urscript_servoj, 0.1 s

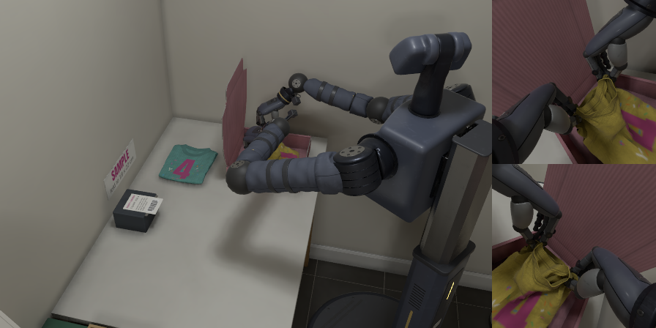R joints 54 11 -39 56 63 -64 -30, 676 -48 119, -5 14 -99, 62 78 8, 0, tips 20 35 124, 22 52 126, 3 46 125, -13 47 121, -27 49 109. L joints 65 27 -85 94 24 -67 90, 616 44 119, 15 -18 -97, -98 -14 -12, 0, tips 15 -36 124, 22 -50 126, 5 -48 126, -13 -47 122, -28 -49 109. Torso joints 714. Base. Camera -474 1068 1264, 58 -51 -63, -66 -75 0
servoj([0.9452, 0.1999, -0.6795, 0.9713, 1.1026, -1.1240, -0.5185]) # right
rq_move(255) # right
set_thumb([0.020, 0.035, 0.124]) # right
set_index([0.022, 0.052, 0.126]) # right
set_middle([0.003, 0.046, 0.125]) # right
set_ring([-0.013, 0.047, 0.121]) # right
set_little([-0.027, 0.049, 0.109]) # right
servoj([1.1351, 0.4661, -1.4851, 1.6365, 0.4222, -1.1700, 1.5622]) # left
rq_move(255) # left
set_thumb([0.015, -0.036, 0.124]) # left
set_index([0.022, -0.050, 0.126]) # left
set_middle([0.005, -0.048, 0.126]) # left
set_ring([-0.013, -0.047, 0.122]) # left
set_little([-0.028, -0.049, 0.109]) # left
set_torso([0.714])
set_base([0.000, 0.000, 0.0000])

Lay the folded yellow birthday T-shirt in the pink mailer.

servoj([0.9744, 0.1346, -0.6658, 0.8008, 1.1359, -1.0695, -0.6385]) # right
set_thumb([0.021, 0.074, 0.102]) # right
set_index([0.018, 0.025, 0.112]) # right
set_middle([0.005, 0.036, 0.118]) # right
servoj([1.1133, 0.4574, -1.4836, 1.5560, 0.4245, -1.1087, 1.5402]) # left
set_thumb([0.021, -0.076, 0.102]) # left
set_index([0.018, -0.026, 0.113]) # left
set_middle([0.005, -0.036, 0.119]) # left
set_little([-0.028, -0.050, 0.109]) # left
set_base([0.000, 0.000, 0.0002])
